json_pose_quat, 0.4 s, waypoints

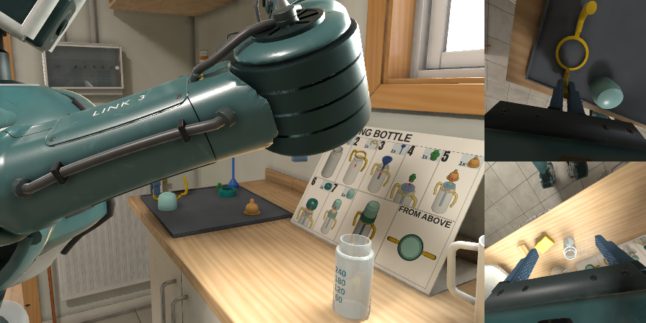R 414 -47 1159, 0 0 -100, 0 100 0, 110. L 223 615 924, 1 1 -100, 43 -90 0, 9. Base. Camera 230 -571 1244, 22 96 -19, 97 -22 0
{"right": {"position": [0.414, -0.047, 1.159], "rotation": [0.000, 0.000, 1.000, 0.000], "gripper": 0.110}, "left": {"position": [0.223, 0.615, 0.924], "rotation": [0.002, -0.975, -0.220, -0.005], "gripper": 0.009}, "base": [0.000, 0.000, 0.000]}

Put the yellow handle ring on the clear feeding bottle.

{"left": {"position": [0.228, 0.611, 0.977], "rotation": [-0.015, -0.973, -0.229, -0.012], "gripper": 0.000}}
